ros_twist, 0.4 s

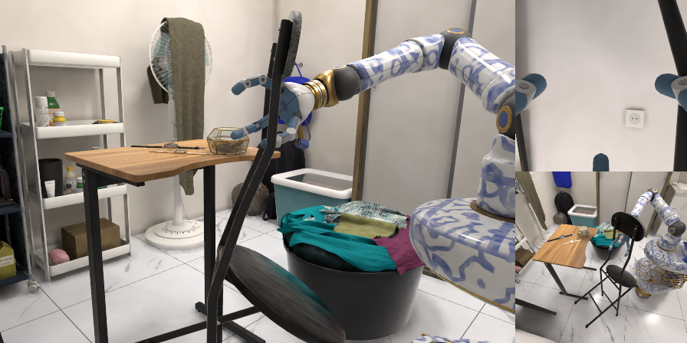R 466 302 814, 24 92 -31, -81 37 45, 111, tips 0 -64 146, 55 31 146, -55 31 147. Base. Camera -40 821 875, 66 -72 -21, -73 -68 2

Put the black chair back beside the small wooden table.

twist: {linear: {x: 0.058, y: -0.346, z: -0.001}, angular: {x: 0.02, y: 0.01, z: 0.58}}
gripper: {position: 0.112}
thumb: {thumb_x: 0.000, thumb_y: 0.000, thumb_z: 0.000}
index: {index_x: 0.000, index_y: 0.000, index_z: 0.000}
middle: {middle_x: 0.000, middle_y: 0.000, middle_z: 0.000}
cmd_vel: {linear: {x: 0.000, y: 0.000}, angular: {z: 0.000}}
